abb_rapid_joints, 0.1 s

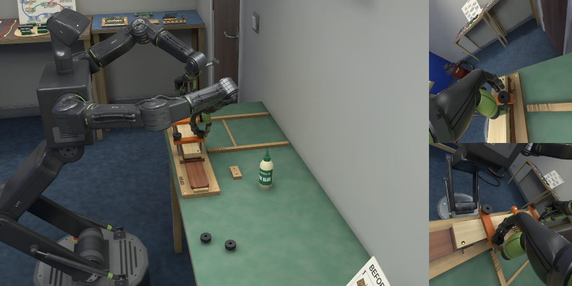R joints 101 32 -98 65 136 -97 -97, 495 -162 106, -1 0 -100, -67 75 1, 24, tips 15 28 124, 24 68 125, 6 67 125, -10 43 56, -22 42 51. L joints 119 10 -126 76 115 -107 161, 495 159 111, 0 1 -100, 36 -93 -1, 37, tips 15 -21 124, 24 -73 126, 6 -73 125, -10 -40 66, -22 -39 60. Torso joints 337. Base. Camera 234 -1685 916, 17 86 -48, 98 -20 0
T_ROB_R: MoveAbsJ [100.6,32.0,-98.4,65.0,136.2,-96.6,-96.6], vmax, fine, tool0;
T_ROB_R: g_MoveTo 24.5;
T_ROB_R: Set_thumb [15.0,27.8,124.1];
T_ROB_R: Set_index [23.7,67.8,125.1];
T_ROB_R: Set_middle [6.2,66.7,124.8];
T_ROB_R: Set_ring [-9.8,42.9,55.6];
T_ROB_R: Set_little [-22.0,42.0,50.8];
T_ROB_L: MoveAbsJ [119.3,10.3,-126.4,75.7,115.3,-106.9,161.1], vmax, fine, tool0;
T_ROB_L: g_MoveTo 37.3;
T_ROB_L: Set_thumb [14.8,-20.5,124.3];
T_ROB_L: Set_index [23.5,-73.1,125.6];
T_ROB_L: Set_middle [6.1,-72.6,125.4];
T_ROB_L: Set_ring [-10.0,-39.9,66.4];
T_ROB_L: Set_little [-21.5,-39.0,60.0];
Set_torso [336.7];
Set_base [0.0,0.0,0.0];

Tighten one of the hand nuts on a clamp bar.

T_ROB_R: MoveAbsJ [100.5,32.1,-98.5,65.2,136.2,-96.6,-96.6], vmax, fine, tool0;
T_ROB_R: g_MoveTo 9.4;
T_ROB_R: Set_thumb [18.0,43.8,119.1];
T_ROB_R: Set_index [22.3,59.0,123.1];
T_ROB_R: Set_middle [6.3,62.4,123.6];
T_ROB_R: Set_ring [-10.2,42.4,55.9];
T_ROB_R: Set_little [-21.6,42.0,50.8];
T_ROB_L: MoveAbsJ [118.7,10.3,-126.5,75.9,115.0,-106.4,161.4], vmax, fine, tool0;
T_ROB_L: g_MoveTo 27.1;
T_ROB_L: Set_thumb [14.8,-25.5,124.4];
T_ROB_L: Set_index [23.5,-67.1,125.6];
T_ROB_L: Set_middle [6.1,-67.8,125.5];
T_ROB_L: Set_ring [-10.2,-40.1,65.8];
T_ROB_L: Set_little [-21.3,-39.0,60.1];
Set_base [-0.1,0.1,0.0];
